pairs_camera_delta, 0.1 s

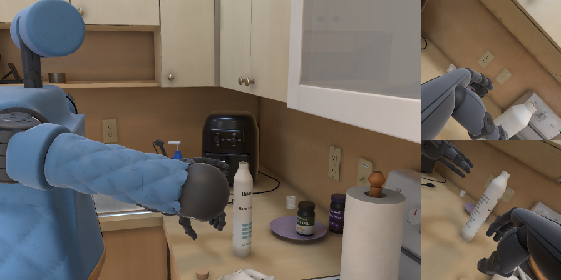R -18 233 1034, 26 85 46, 81 -45 37, 46, tips 17 15 124, 26 77 125, 6 78 125, -15 78 121. L 13 101 1211, 72 26 -64, -69 15 -71, 81, tips 16 2 124, 28 -95 125, 6 -96 125, -17 -95 121. Camera 570, 0 -98 -20

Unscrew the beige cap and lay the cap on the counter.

R: position x=+1 y=-7 z=-1 rotation rx=+1.9 ry=+1.8 rz=-1.1 grip=+1 thumb thumb_x=+0 thumb_y=-1 thumb_z=+0 ring ring_x=+0 ring_y=+0 ring_z=+0 | L: position x=-8 y=-7 z=+6 rotation rx=+0.0 ry=+0.0 rz=+0.0 thumb thumb_x=+0 thumb_y=+0 thumb_z=+0 index index_x=+0 index_y=+0 index_z=-1 middle middle_x=+0 middle_y=+0 middle_z=+0 ring ring_x=+0 ring_y=+0 ring_z=+0
